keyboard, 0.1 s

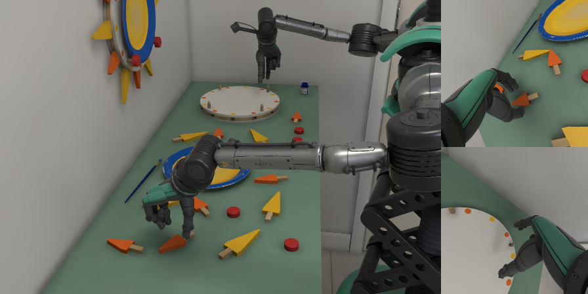R 135 522 1524, -4 98 -19, 23 19 95, 96, tips 16 -12 123, 24 104 125, 7 106 126, -10 40 66, -21 39 60. L -105 557 737, 0 100 -1, 77 -1 -64, 43, tips 15 -17 125, 24 -76 125, 6 -76 125, -10 -40 66, -21 -40 59. Base. Camera 603, -1 46 89, 100 3 0

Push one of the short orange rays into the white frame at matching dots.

L> d1 f4
